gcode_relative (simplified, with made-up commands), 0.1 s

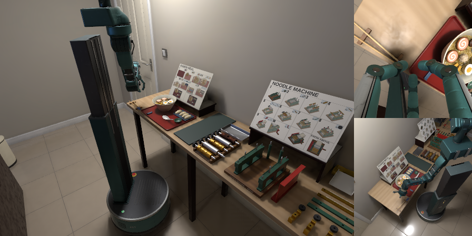R 30 467 175, 24 9 -97, 74 -66 12, 23, tips 0 -20 153, 17 10 152, -17 10 152. Base. Camera 450 -1182 836, -6 86 -50, 100 4 -5

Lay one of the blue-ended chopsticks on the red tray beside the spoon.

G91 G1 X0.0 Y0.0 Z0.0 A0.0 B0.0 C0.0 S22.8
M100 (base) 5.5 0.1 3.4
